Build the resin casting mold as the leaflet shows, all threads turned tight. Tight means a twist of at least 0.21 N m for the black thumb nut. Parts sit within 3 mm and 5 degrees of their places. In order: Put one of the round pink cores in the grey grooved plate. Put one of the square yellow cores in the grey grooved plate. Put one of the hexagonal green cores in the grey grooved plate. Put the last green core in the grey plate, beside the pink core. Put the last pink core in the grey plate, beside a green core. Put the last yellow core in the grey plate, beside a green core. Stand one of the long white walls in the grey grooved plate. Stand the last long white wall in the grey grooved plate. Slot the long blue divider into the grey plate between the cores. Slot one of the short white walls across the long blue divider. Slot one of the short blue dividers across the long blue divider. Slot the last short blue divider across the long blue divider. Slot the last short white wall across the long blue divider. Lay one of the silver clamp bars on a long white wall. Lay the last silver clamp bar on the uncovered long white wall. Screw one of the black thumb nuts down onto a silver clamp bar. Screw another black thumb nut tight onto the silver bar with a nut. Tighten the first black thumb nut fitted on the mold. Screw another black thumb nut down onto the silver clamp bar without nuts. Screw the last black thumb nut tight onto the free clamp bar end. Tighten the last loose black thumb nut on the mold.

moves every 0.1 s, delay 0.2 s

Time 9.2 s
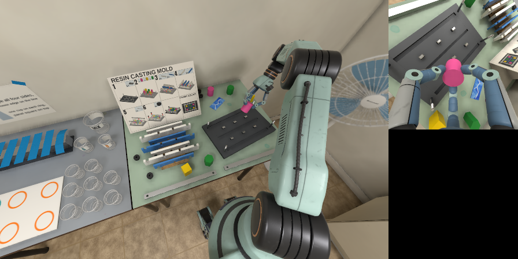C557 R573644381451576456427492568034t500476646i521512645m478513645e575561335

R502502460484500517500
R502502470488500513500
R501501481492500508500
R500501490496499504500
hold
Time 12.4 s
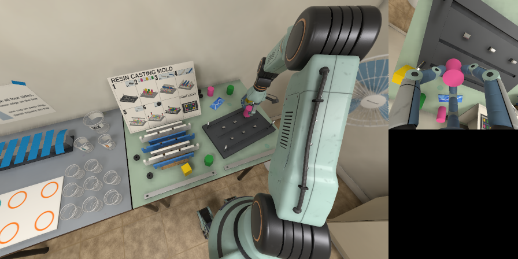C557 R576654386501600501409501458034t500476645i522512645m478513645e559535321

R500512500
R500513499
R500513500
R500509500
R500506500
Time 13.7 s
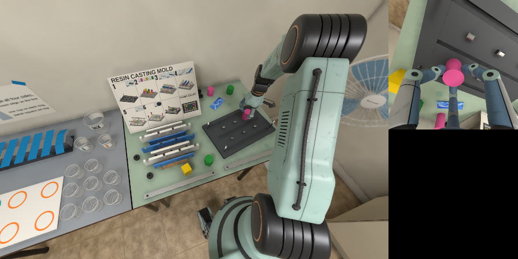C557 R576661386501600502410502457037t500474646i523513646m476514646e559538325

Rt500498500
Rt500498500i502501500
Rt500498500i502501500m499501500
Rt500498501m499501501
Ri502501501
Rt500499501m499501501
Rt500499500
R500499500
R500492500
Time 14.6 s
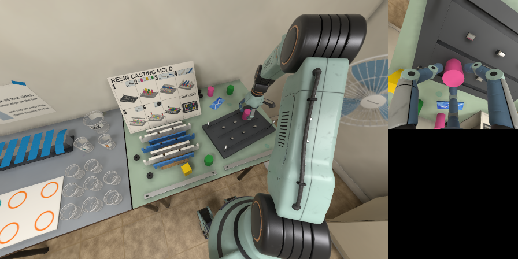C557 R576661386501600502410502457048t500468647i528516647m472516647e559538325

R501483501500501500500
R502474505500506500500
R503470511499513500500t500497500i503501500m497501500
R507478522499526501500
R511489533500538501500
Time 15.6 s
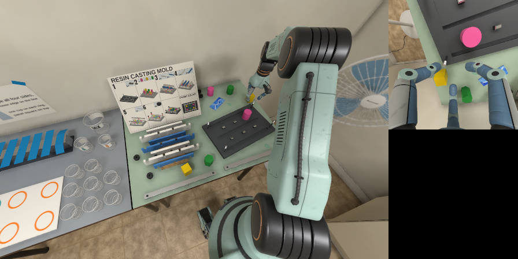C557 R584648409501600500412501548054t500465647i531518647m470517647e564550332

R512519536500542500500
R508522525501529500500
R504519514501516500500
R501510506501507500500
R500503502501502499500
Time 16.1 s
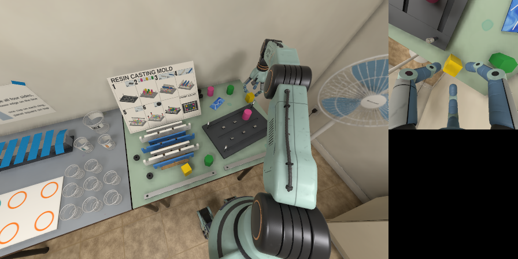C557 R589657424499600499460501592054t500465647i531518647m469517647e569578342

R500499501
hold
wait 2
R501503500500500501500
R501507500
R501512500
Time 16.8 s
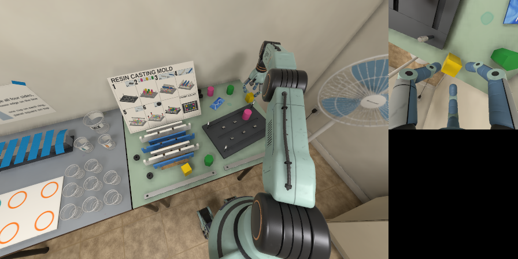C557 R589658425500600500462500592054t500465647i531518647m469517647e569579342

R500515500
R499514500
R499509500
hold
R500501500
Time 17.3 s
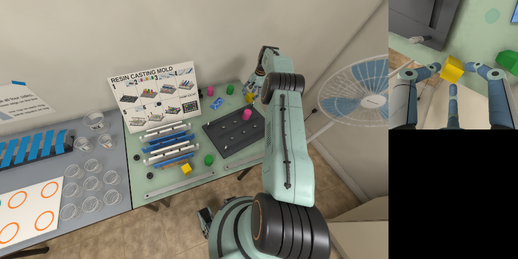C557 R589664425499600500462500592054t500465647i531518647m469517647e569582343

Rt500506500i494497500m506497500
Rt500504499i496498499m504498499
Rt500512497i485491495m515491495
Rt500505500i495497500m505497500
Rt500500501i500500501m500500501
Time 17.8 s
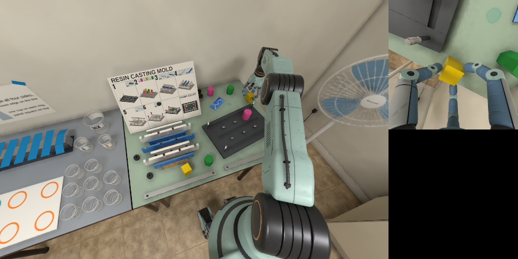C557 R589665425499600500462500592046t500469646i527516647m473515647e569583343

Rt500508497i489494496m511494496
Rt500519491i475486486m525487486
Rt500526487i467481479m533482479
Ri468483480
Rt500522489
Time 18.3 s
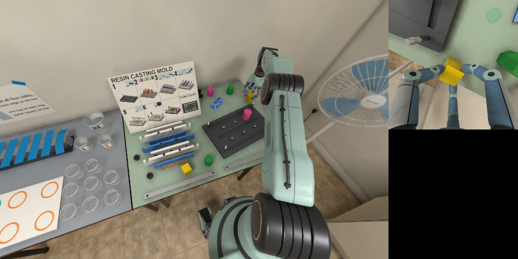C557 R589665425499600500462500592037t500474645i523513645m477513645e569583343

Rm531484481
Rt500520490
hold
R500498500
R500492500
R499483499
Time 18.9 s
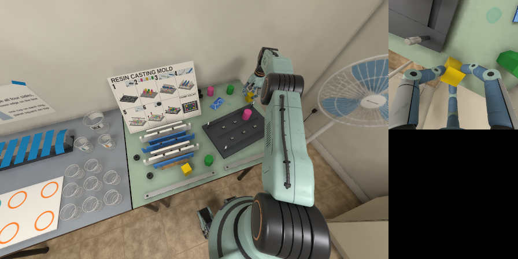C557 R589665425499600500462500592034t500476644i523512645m477512645e569582343

R494468493497500503500i468486480m531485480
R488456485494500507500
R479455473490500513500
R473463463486500517500
R472477457483500520500
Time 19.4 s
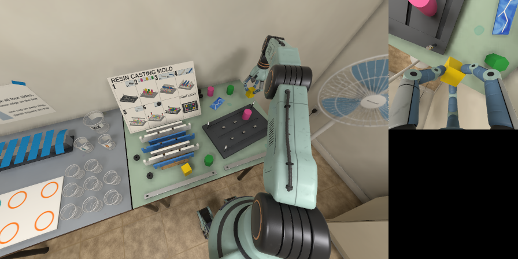C557 R583647418489599492462504592034t500476644i523512645m477512645e569571340

R475490453482500521500i468486480m532486480
R481497451482500521500
R487500449482500521500
R494501447482500521500
R500502446482500521500
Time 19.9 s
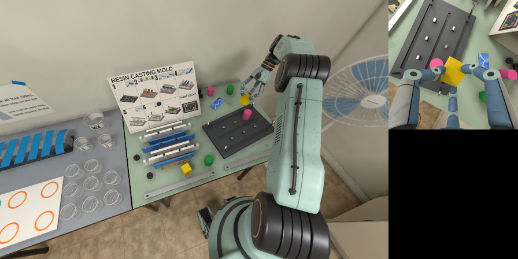C557 R571641392455581463458517589034t500476644i523512645m477512645e573563337

R505507447483500520500
R508512451484500518500
R507511463488500514500t500519491i467487480m533486480
R505507476492500509500
R502503488496500504500
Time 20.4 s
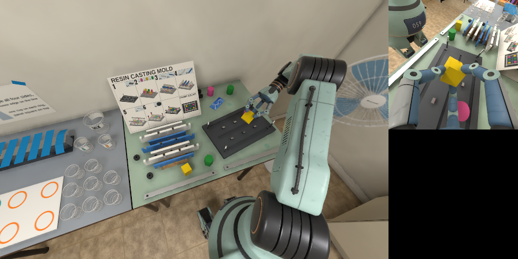C557 R572644365433549445451526583034t500476644i523512645m477512645e581566335

hold
hold
hold
hold
R497500500499502496500t500518492i466486479m534487479
R493499501498504489500
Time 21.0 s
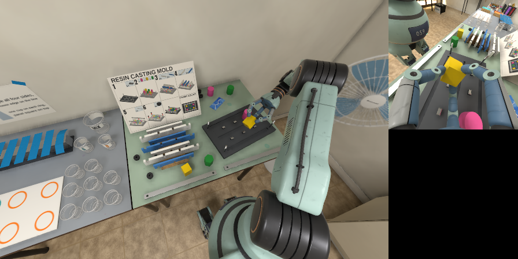C557 R573644362431545443450527582034t500476644i523513645m477512645e583567335

R487498501497509480500
R481498501497513473500
R478498502498517469500
R478498502499520468500
R477497502500522469500
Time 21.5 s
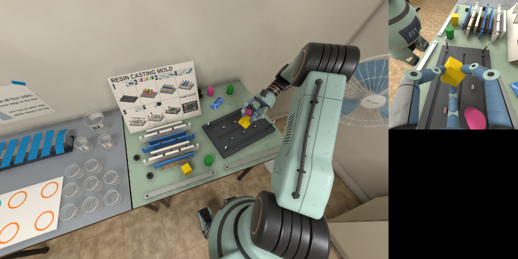C557 R565645363443568453482545587034t500476644i523513645m477512645e573549329

R477498502501524470500
R477498502503525472500
R477498502505526473500
R477498501507528475500t500517492i465487478m535487478
R477501501509529477500
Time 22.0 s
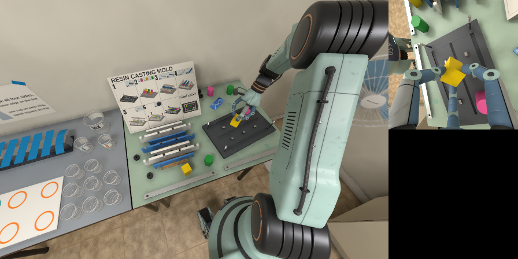C557 R553644365472593477546534582034t500476644i523513645m477512645e556529316

R478509502510528479500
R481518502510524483500
R486521502508517489500t500516493m534487479
R492519500505510494500
R497510500503505498500
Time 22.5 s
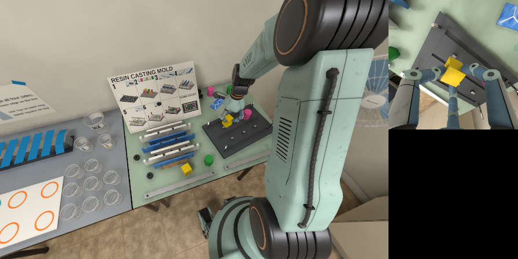C557 R543651367501600500584499554034t500476644i523513645m478512645e544523309

R499503500m535487478
R500500500
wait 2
R500503501
R499507503500501501500
R499512502
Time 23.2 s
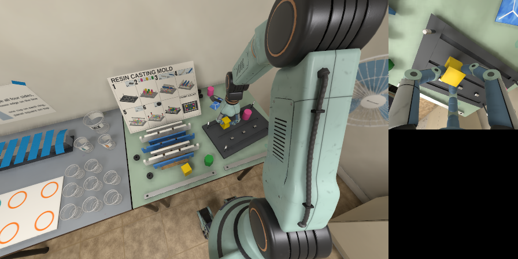C557 R542654367502600503586497550034t500476644i523513645m478512645e542524311

R500516500t500515494i465488478
R500514500
R500509500
R500504500
hold
